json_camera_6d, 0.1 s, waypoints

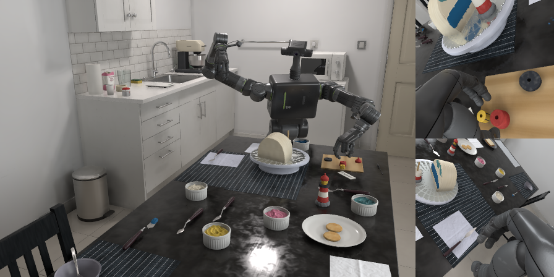R 92 -332 1990, 2 96 29, 3 29 -96, 27, tips 15 26 125, 24 68 125, 6 68 125, -10 40 66, -21 39 59. L 652 81 1762, 1 96 29, 98 -7 18, 42, tips 15 -18 124, 24 -75 125, 6 -75 125, -10 -40 66, -21 -39 60. Base. Camera 664, -2 -96 -29
{"right": {"position": [0.092, -0.332, 1.990], "rotation": [0.999, -0.024, 0.022, 0.028, 0.293, -0.956], "gripper": 0.027, "thumb": [0.015, 0.026, 0.125], "index": [0.024, 0.068, 0.125], "middle": [0.006, 0.068, 0.125], "ring": [-0.010, 0.040, 0.066], "little": [-0.021, 0.039, 0.059]}, "left": {"position": [0.652, 0.081, 1.762], "rotation": [-0.191, -0.286, 0.939, 0.981, -0.069, 0.179], "gripper": 0.042, "thumb": [0.015, -0.018, 0.124], "index": [0.024, -0.075, 0.125], "middle": [0.006, -0.075, 0.125], "ring": [-0.010, -0.040, 0.066], "little": [-0.021, -0.039, 0.060]}, "base": [0.000, 0.000, 0.000]}

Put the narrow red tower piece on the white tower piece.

{"right": {"position": [0.092, -0.332, 1.990], "rotation": [1.000, -0.019, 0.012, 0.017, 0.293, -0.956], "gripper": 0.027, "thumb": [0.015, 0.025, 0.125], "index": [0.024, 0.068, 0.125], "middle": [0.006, 0.068, 0.125], "ring": [-0.010, 0.040, 0.065], "little": [-0.022, 0.040, 0.058]}, "left": {"position": [0.652, 0.109, 1.771], "rotation": [-0.191, -0.285, 0.939, 0.982, -0.069, 0.178], "gripper": 0.034, "thumb": [0.015, -0.023, 0.124], "index": [0.024, -0.070, 0.125], "middle": [0.006, -0.070, 0.125], "ring": [-0.011, -0.040, 0.066], "little": [-0.021, -0.039, 0.060]}, "base": [0.000, 0.000, 0.000]}
